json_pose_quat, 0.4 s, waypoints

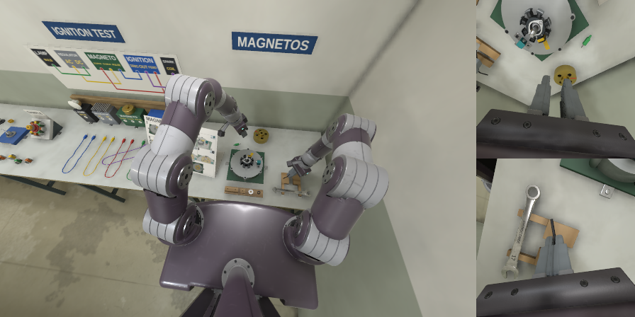R 398 -240 880, -9 25 -96, 87 50 5, 3. L 524 42 1051, 22 -27 -94, 79 62 1, 20. Base. Camera 9 7 1688, 49 6 -87, 11 -99 0
{"right": {"position": [0.398, -0.240, 0.880], "rotation": [0.102, -0.495, -0.859, -0.086], "gripper": 0.003}, "left": {"position": [0.524, 0.042, 1.051], "rotation": [0.158, 0.432, 0.885, -0.074], "gripper": 0.020}, "base": [0.000, 0.000, 0.000]}

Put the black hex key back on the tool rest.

{"right": {"position": [0.393, -0.257, 0.852], "rotation": [0.162, -0.671, -0.706, -0.156], "gripper": 0.000}, "left": {"position": [0.525, 0.041, 1.051], "rotation": [0.158, 0.432, 0.885, -0.073]}}
